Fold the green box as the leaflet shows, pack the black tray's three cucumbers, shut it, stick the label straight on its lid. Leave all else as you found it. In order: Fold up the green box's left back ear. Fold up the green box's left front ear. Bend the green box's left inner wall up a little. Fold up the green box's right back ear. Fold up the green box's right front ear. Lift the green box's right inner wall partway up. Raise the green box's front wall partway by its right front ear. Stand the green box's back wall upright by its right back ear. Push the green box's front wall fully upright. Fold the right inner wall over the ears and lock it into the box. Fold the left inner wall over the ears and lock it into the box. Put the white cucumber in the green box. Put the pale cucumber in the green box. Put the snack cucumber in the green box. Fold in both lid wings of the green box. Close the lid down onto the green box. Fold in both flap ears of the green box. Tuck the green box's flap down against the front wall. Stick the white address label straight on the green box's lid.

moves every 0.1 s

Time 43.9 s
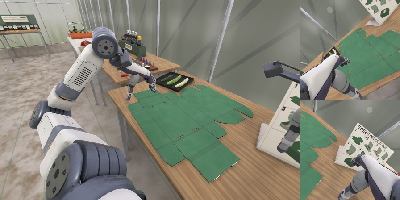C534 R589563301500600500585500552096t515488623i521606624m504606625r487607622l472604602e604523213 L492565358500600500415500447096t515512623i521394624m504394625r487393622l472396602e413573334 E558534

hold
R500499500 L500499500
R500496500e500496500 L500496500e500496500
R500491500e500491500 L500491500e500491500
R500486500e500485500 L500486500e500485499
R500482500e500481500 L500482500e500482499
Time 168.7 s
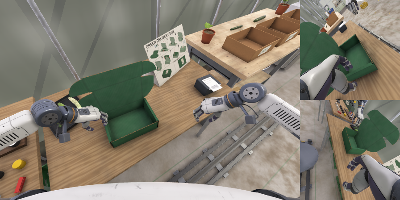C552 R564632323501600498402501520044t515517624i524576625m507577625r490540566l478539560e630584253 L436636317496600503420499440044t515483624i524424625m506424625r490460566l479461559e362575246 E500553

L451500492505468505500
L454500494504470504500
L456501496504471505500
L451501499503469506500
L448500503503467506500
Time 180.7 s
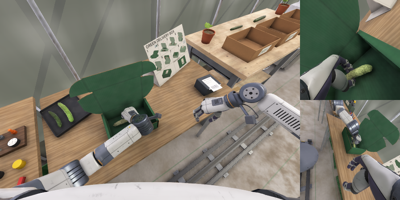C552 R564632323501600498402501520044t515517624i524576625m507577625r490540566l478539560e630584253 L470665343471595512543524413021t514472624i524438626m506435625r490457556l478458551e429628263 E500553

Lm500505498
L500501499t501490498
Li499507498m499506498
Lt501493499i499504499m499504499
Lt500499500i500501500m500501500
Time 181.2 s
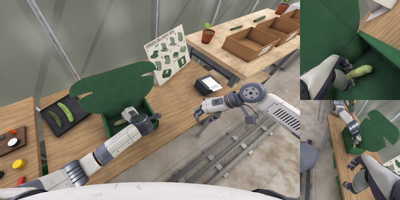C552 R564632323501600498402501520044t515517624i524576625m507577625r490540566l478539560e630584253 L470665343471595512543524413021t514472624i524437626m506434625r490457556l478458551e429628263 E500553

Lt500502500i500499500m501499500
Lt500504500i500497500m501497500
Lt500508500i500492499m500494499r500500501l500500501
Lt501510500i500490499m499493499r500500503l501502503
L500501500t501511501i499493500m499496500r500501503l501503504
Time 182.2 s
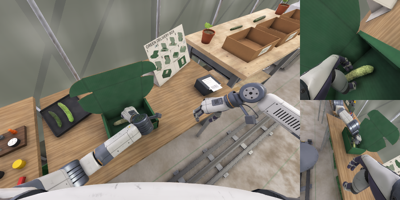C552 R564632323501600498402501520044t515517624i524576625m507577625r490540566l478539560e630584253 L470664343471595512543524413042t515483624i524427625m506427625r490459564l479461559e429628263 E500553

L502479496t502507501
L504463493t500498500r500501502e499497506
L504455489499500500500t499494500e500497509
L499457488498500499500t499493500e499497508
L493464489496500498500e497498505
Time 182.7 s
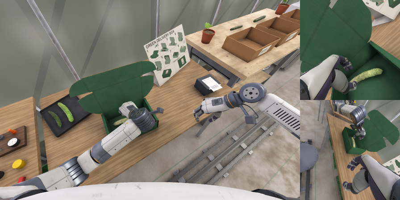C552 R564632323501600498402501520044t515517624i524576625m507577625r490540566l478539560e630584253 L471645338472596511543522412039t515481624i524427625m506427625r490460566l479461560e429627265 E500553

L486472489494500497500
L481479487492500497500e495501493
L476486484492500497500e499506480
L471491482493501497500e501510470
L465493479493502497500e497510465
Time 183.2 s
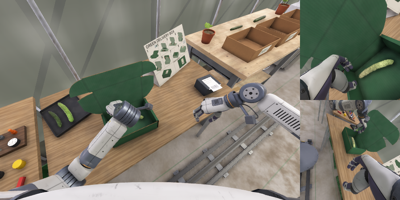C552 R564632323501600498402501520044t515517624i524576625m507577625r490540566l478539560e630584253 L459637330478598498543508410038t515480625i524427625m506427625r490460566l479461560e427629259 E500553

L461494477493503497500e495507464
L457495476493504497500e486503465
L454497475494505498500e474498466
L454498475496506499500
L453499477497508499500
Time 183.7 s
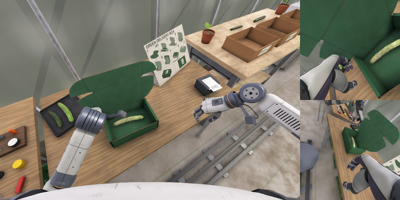C552 R564632323501600498402501520044t515517624i524576625m507577625r490540566l478539560e630584253 L437635317482598490535497406038t515480625i524427625m506427625r490460566l479461560e417630241 E500553

L449500481499511500500
L445501487500516500500
L440502496501521500500
L438502504502524500500
L442503512502526500500
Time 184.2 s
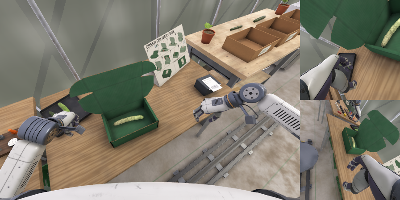C552 R564632323501600498402501520044t515517624i524576625m507577625r490540566l478539560e630584253 L407636315479598498501498400038t515480625i524427625m506427625r490460566l479461560e392615219 E500553

L450504520502526500500
L456507531503526500500
L458511541503526499500
L458516551503527498500e472475540
L457518557503526498500e481484552
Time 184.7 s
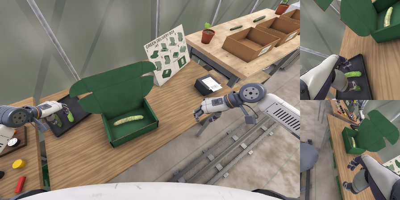C552 R564632323501600498402501520044t515517624i524576625m507577625r490540566l478539560e630584253 L384641335483598511455502411038t515480625i524427625m506427625r490460566l479461560e373597225 E500553

L458519557503524499500e493495560
L464517552502521499500e505504561
L474515540501517499500
L485510527501512499500
L493505513501506500500
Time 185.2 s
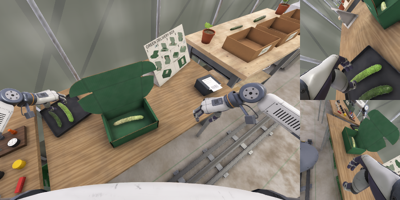C552 R564632323501600498402501520044t515517624i524576625m507577625r490540566l478539560e630584252 L370648356489598517431505428038t515480625i524427625m506427625r490460566l479461560e375597252 E500553

hold
L501500500
hold
hold
hold
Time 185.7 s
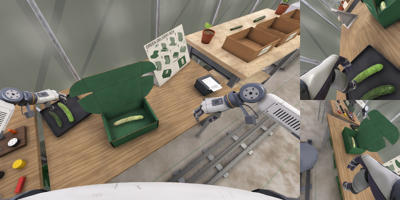C552 R564632323501600498402501520044t515517624i524576625m507577625r490540566l478539560e630584253 L370648356489598518431505428038t515480625i524427625m506427625r490460566l479461560e375598254 E500553

L501511500t500503500i500497500m500497500
L501523501
L502533502
L501535503
L502530501
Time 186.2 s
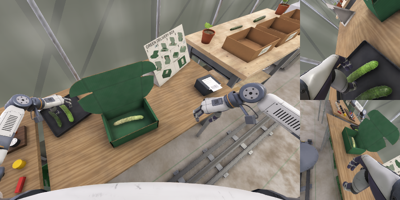C552 R564632323501600498402501520044t515517624i524576625m507577625r490540566l478539560e630584253 L371661357489598518431505428044t515482625i524424625m506424625r490460566l479461560e379602256 E500553

L501520500
L500510500
L500504500
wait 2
Lt500494500i500505500m500505500
hold
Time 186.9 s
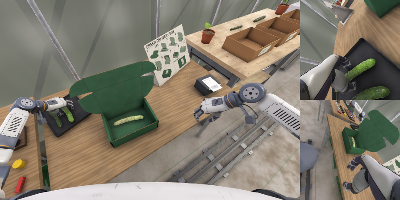C552 R564632323501600498402501520044t515517624i524576625m507577625r490540566l478539560e630584253 L371665357489598518431505428042t515481625i524425625m506425625r490460566l479461560e381604258 E500553

Lt500494500m500505500
Lt500495500i500504500m500505500
Lt500496500i500504500m500505500
Lt500495500i500504500m500505500
Lt500495500i500504500m500505500
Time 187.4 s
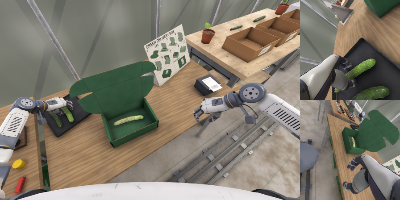C552 R564632323501600498402501520044t515517624i524576625m507577625r490540566l478539560e630584253 L371665357489598518431505428026t515473625i524432625m506433625r490460566l479461560e381604258 E500553

Lt500495500i500504500m500505500
Lt500500499i500504500m500500499
Li500505500
Lt500492498i500501499m500504498r500500499
Lt501486497i499503499m500507499r500500497l500500497
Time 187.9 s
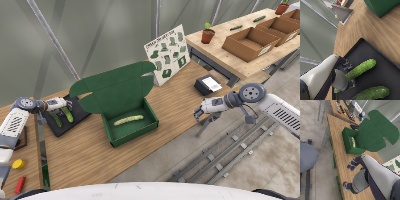C552 R564632323501600498402501520044t515517624i524576625m507577625r490540566l478539560e630584253 L371665357489598518431505428023t515473624i524436625m506435625r490460566l479461560e381604258 E500553

Lt502482496i499504498m500508498l501500497
Lt501484496i499506498m500509497r500500497
Lt501486496i499507498r500500497l501499498
Lr500500497l500500498
Lr500500497l500500498
Lr500500497l500500498
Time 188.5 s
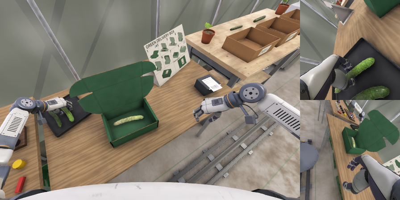C552 R564632323501600498402501520044t515517624i524576625m507577625r490540566l478539560e630584253 L371665357489598518431505428020t516470624i524436625m506435625r490460560l479460555e381604258 E500553

L500495500
L500485500r500499498l500499498
L500474498
L502465496
L503463494t500486496r499499499l500499498
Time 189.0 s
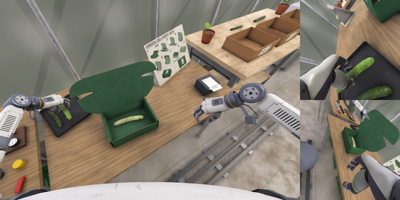C552 R564632323501600498402501520044t515517624i524576625m507577625r490540566l478539560e630584253 L371656356489598518431505428020t516470624i524436625m506435625r491459558l479459552e378601255 E500553

L504467494
L503477495500501500500
L501489498r500499499
hold
hold
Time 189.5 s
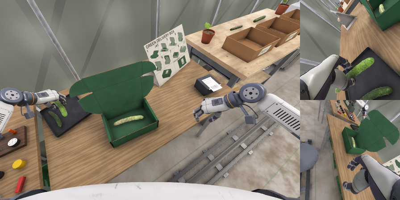C552 R564632323501600498402501520044t515517624i524576625m507577625r490540566l478539560e630584253 L372646354489598518430505429020t516470624i524436625m506435625r490458556l478458551e374597251 E500553

hold
L506497491500496500500
L513494480499491500500
L523489464499485501500
L532486453499479501500
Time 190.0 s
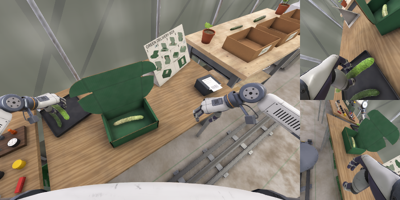C552 R564632323501600498402501520044t515517624i524576625m507577625r490540566l478539560e630584252 L378643344485598515442503419020t515470624i524436625m506435625r490458556l478458551e371595240 E500553

L540484447498476501500e499495443
L543483446498474500500e513510449
L541486451498473500500m499510496r500499500
L537489458497474500500
L535493469497476500500
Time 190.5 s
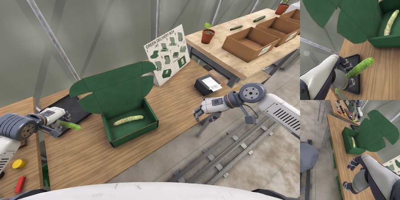C552 R564632323501600498402501520044t515517624i524576625m507577625r490540566l478539560e630584253 L398636319480598504483500401020t515470624i523436625m506435625r490457556l478458551e377600217 E500553

L536496478497478500500
L540498486498479500500
L543498491498480500500
L547498496498481500500
L548498501498483500500
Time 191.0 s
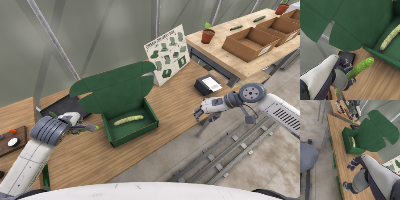C552 R564632323501600498402501520044t515517624i524576625m507577625r490540566l478539560e630584253 L419635313480598494519498402020t515470624i523436625m506436625r490457556l478458551e392616223 E500553

L547499506498485500500
L544499511499488500500
L544500517500491500500
L546501522500493500500
L550502525501494500500
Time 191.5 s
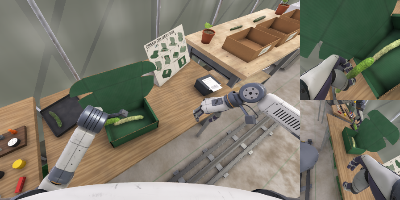C552 R564632323501600498402501520044t515517624i524576625m507577625r490540566l478539560e630584253 L443635320482598490537497407020t515470624i523436625m506435625r490457556l478458551e413628244 E500553

L552502527502495501500
L551503526503496501500
L548504524503496501500
L540505519503497501500
L532507515503498501500
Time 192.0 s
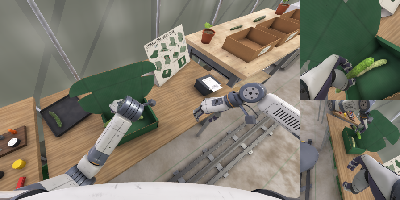C552 R564632323501600498402501520044t515517624i524576625m507577625r490540566l478539560e630584253 L466637332480598493544502410020t515470624i523436625m506436625r490457556l478458551e435630260 E500553

L522515509503500501500t499487497e511500504
L515524505503500501500e503502496
L509532502
L507536500502500500500t500485496i500505499
L505535498
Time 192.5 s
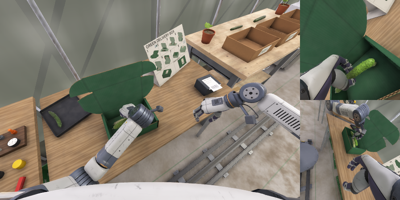C552 R564632323501600498402501520044t515517624i524576625m507577625r490540566l478539560e630584253 L473651334478598497544507410020t515471625i524437625m506436625r490457556l478458551e439631258 E500553

L502531496
L501527496
L501523497
L501517498
L500512501
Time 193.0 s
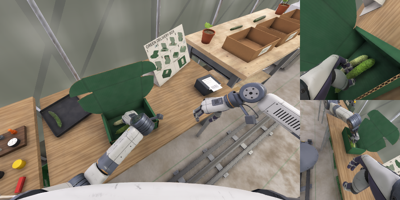C552 R564632323501600498402501520044t515517624i524576625m507577625r490540566l478539560e630584253 L474663332478598497544507410020t515471625i524437625m506436625r490457556l478458551e438632252 E500553

L495507510
L491503517e495497512
L493501514
L497501506
hold
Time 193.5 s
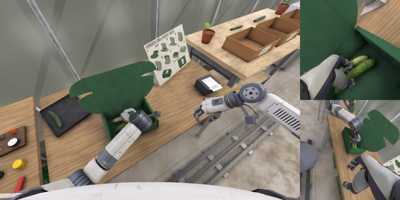C552 R564632323501600498402501520044t515517624i524576625m507577625r490540566l478539560e630584253 L472665337478598497544507410020t515471625i524437625m506436625r490457556l478458551e437631255 E500553

hold
Lt500493498i499502499m500505498
Lt500501500i500501500m500501500
Lt500502500i500498500m500498500
Lt500503500i500495500m500495500
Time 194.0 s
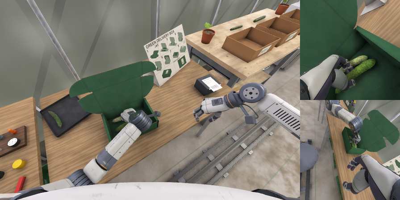C552 R564632323501600498402501520044t515517624i524576625m507577625r490540566l478539560e630584253 L471665337478598497544507410024t515474625i524436625m506435625r490457556l478458551e437631255 E500553

Lt500507499i500490500m500490500r500501502l500501501
Li500490500m500490500r500502504l500502505
Lt500503499i500495500m501492500r500501503l500501504
Lm501495500r500501506l501502504
Lt500499500l501501504
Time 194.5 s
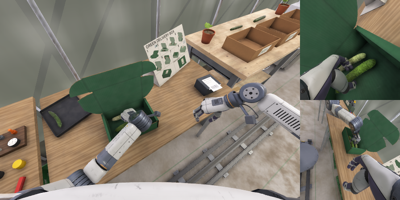C552 R564632323501600498402501520044t515517624i524576625m507577625r490540566l478539560e630584253 L471665337478598497544507410040t515479624i524426625m506424625r490459562l478461556e437631255 E500553

Li500501500r500501505l501500504
L500496500m500500501r500500502
L500487500i500501500r500500502
L501473499m500504500l500500501
L502460498
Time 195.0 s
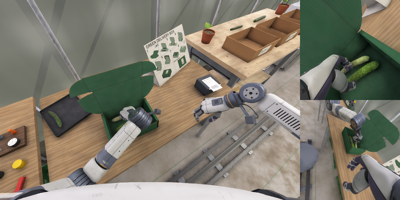C552 R564632323501600498402501520044t515517624i524576625m507577625r490540566l478539560e630584253 L472657337479598497544507410038t515479624i524427625m506425625r490460566l479461559e437631256 E500553

L499455496
L495460495499500500500m500502500e499497511
L489468493498500500500m500501500e494497509
L483475490497500499500
L477481488497500499500
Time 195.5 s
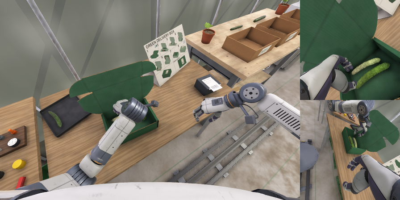C552 R564632323501600498402501520044t515517624i524576625m507577625r490540566l478539560e630584253 L466640333480598495544504410037t515479624i524427625m506427625r490460566l479461560e436630260 E500553

L474487486497501499500
L470492483497501499500
L465494480497502499500e478502477
L460494478497504499500e479502469
L457495476497505499500e474500467
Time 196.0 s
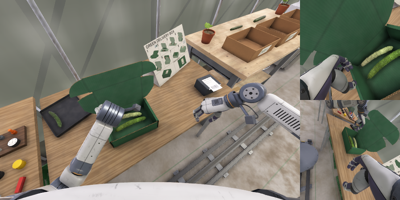C552 R564632323501600498402501520044t515517624i524576625m507577625r490540566l478539560e630584253 L449636323482598491540499408037t515479624i524427625m506427625r490460566l479461560e425631251 E500553

L456497476498505499500e467496467
L456498477498506499500
L454499480499508500500
L451501485500512500500
L447502492501517501500
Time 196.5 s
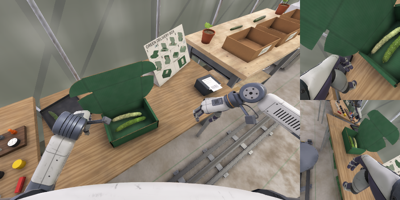C552 R564632323501600498402501520044t515517624i524576625m507577625r490540566l478539560e630584253 L425635314481598492524497403037t515479624i524427625m506427625r490460566l479461560e406625232 E500553

L442502500501521501500
L441503507502524500500
L442504512502525499500
L443505517502525499500
L444508523503525500500
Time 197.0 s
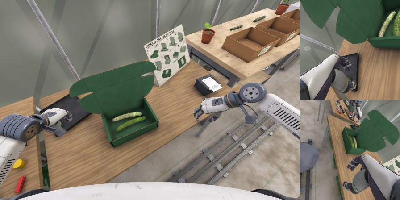C552 R564632323501600498402501520044t515517624i524576625m507577625r490540566l478539560e630584253 L395637320480598503481499402037t515479624i524427625m506427625r490460566l479461560e381605217 E500553

L443512530503526499500e469465511
L441517536503526499500e472470527
L440518540503525499500e478478539
L444519539502524499500e489492548
L455516533502520499500
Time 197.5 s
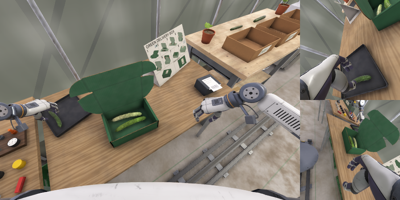C552 R564632323501600498402501520044t515517624i524576625m507577625r490540566l478539560e630584253 L366645339486598515441503419037t515479624i524427625m506427625r490460566l479461560e369592232 E500553

L469512524502515499500
L483508514501509500500
L493503506501504500500
hold
hold
